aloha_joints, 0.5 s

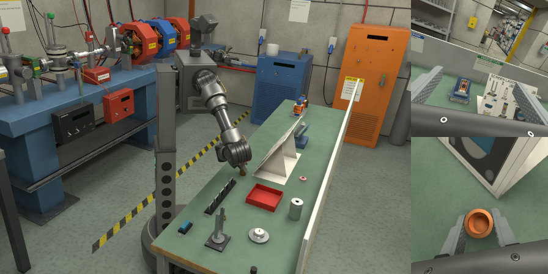R joints 22 58 -103 128 41 -52 -140, 308 -252 32, 55 21 -81, 36 -93 0, 38. L joints 0 55 42 120 -61 20 -96, 473 416 484, 72 -69 -7, -68 -72 14, 110. Torso joints 850. Base. Camera -287 -1776 1009, 21 88 -44, 98 -21 5
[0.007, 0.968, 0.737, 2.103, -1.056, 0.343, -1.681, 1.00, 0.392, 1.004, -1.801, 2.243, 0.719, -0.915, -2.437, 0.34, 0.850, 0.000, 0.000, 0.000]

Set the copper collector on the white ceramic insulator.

[0.006, 0.967, 0.740, 2.106, -1.056, 0.343, -1.679, 1.00, 0.358, 1.092, -1.757, 2.354, 0.813, -0.964, -2.477, 0.24, 0.850, 0.000, 0.000, 0.000]
